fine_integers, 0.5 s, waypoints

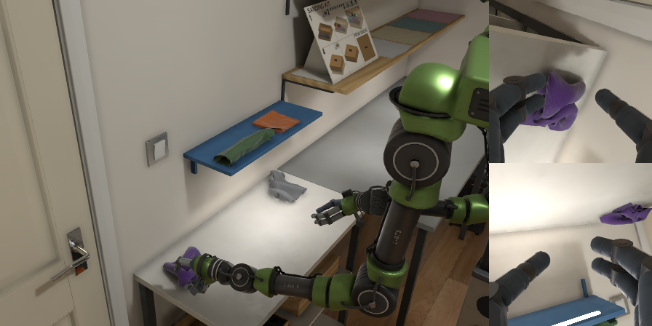R 448 -81 160, 77 37 -53, -37 92 11, 40, tips 0 -29 146, 12 28 146, -12 28 146. L 630 352 81, 73 3 -69, 65 28 70, 49, tips 0 34 146, 12 -32 147, -12 -33 147. Camera -189 1071 1093, 55 -67 -50, -76 -64 1
44844,-8084,16045,-3406,21170,3389,3989,0,-2906,14550,1152,2782,14644,-1151,2804,14628,62966,35221,8146,14425,19518,6492,4898,0,3352,14573,1152,-3214,14689,-1152,-3297,14697

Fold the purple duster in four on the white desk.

44841,-8079,16045,-3409,21170,3386,4006,0,-2915,14547,1152,2710,14636,-1152,2817,14623,64704,34500,8410,11688,24058,420,4894,0,3377,14575,1151,-3215,14690,-1152,-3328,14701
